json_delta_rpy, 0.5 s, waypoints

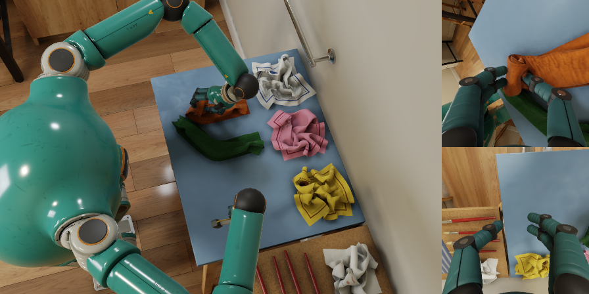R 429 -237 880, -1 0 -100, -1 100 0, 40, tips 0 -29 145, 12 28 147, -12 28 147. L 437 196 803, -45 32 -84, 69 -48 -55, 25, tips 0 21 146, 12 -21 147, -12 -21 147. Base. Camera 228 -532 2180, 15 38 -91, 96 -27 5

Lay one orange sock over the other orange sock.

{"right": {"position": {"x": 0.0, "y": 0.0, "z": 0.1}, "thumb": {"thumb_x": 0.0, "thumb_y": -0.7, "thumb_z": -0.4}, "index": {"index_x": 0.0, "index_y": 0.6, "index_z": -0.2}, "middle": {"middle_x": 0.0, "middle_y": 0.2, "middle_z": -0.1}}, "left": {"position": {"x": 19.5, "y": -13.2, "z": 1.2}, "rotation": {"roll": -21.7, "pitch": -28.4, "yaw": 5.8}, "grip": 0.38, "thumb": {"thumb_x": 0.0, "thumb_y": 12.2, "thumb_z": -0.1}, "index": {"index_x": 0.0, "index_y": -10.2, "index_z": 0.1}, "middle": {"middle_x": 0.0, "middle_y": -10.9, "middle_z": -0.8}}, "base": {"forward": -0.1, "left": 0.0, "turn_left": 0.0}}
